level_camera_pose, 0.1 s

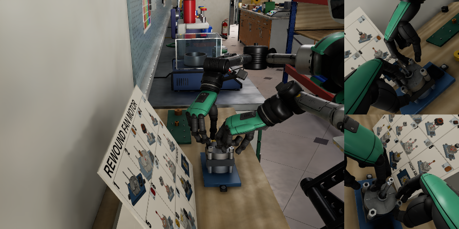R 95 411 792, 15 98 -13, -70 1 -71, 19, tips 15 30 124, 24 64 125, 6 64 125, -10 41 66, -21 40 59. L 154 412 729, -15 98 16, 95 18 -24, 20, tips 15 -30 125, 24 -63 125, 6 -68 126, -10 -41 66, -21 -39 60. Base. Camera 1363, -1 39 92, 100 3 0
R524603448515598487430501429019t500500500i500500500m500500500r500500500l500500500 L539603432485598516595518476020t500500500i500500500m500500500r500500500l500500500 B500500500

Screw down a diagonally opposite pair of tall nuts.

R524603448515598486465492407018t500500499 L538603432484598514597513519018m500503499l500500499
